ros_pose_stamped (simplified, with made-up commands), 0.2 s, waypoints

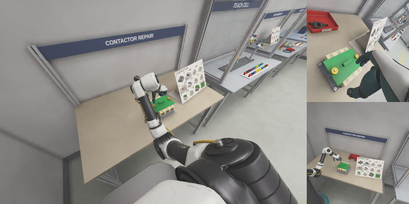R 471 -329 235, 1 0 -100, 45 -89 0, 70, tips 15 4 124, 24 89 126, 7 90 125, -10 40 66, -22 40 59. Base. Head -32 46. Camera 60 -45 709, 59 -36 -72, -52 -85 0
pose: {position: {x: 0.4708, y: -0.3293, z: 0.2347}, orientation: {x: 0.973, y: 0.232, z: 0.003, w: 0.000}}
gripper: {position: 0.0703}
thumb: {thumb_x: 0.0151, thumb_y: 0.0039, thumb_z: 0.1244}
index: {index_x: 0.0236, index_y: 0.0889, index_z: 0.1256}
middle: {middle_x: 0.0068, middle_y: 0.0895, middle_z: 0.1253}
ring: {ring_x: -0.0096, ring_y: 0.0399, ring_z: 0.0661}
little: {little_x: -0.0215, little_y: 0.0396, little_z: 0.0592}
base: {forward: 0.0000, left: 0.0000, turn_left: 0.000}
head: {pan: -0.550, tilt: 0.801}

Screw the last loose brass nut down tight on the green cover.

pose: {position: {x: 0.4673, y: -0.3299, z: 0.2411}, orientation: {x: 0.973, y: 0.232, z: 0.001, w: 0.000}}
thumb: {thumb_x: 0.0155, thumb_y: 0.0039, thumb_z: 0.1242}
index: {index_x: 0.0236, index_y: 0.0891, index_z: 0.1256}
middle: {middle_x: 0.0067, middle_y: 0.0897, middle_z: 0.1254}
ring: {ring_x: -0.0098, ring_y: 0.0401, ring_z: 0.0653}
little: {little_x: -0.0214, little_y: 0.0396, little_z: 0.0589}
base: {forward: 0.0002, left: 0.0000, turn_left: 0.001}
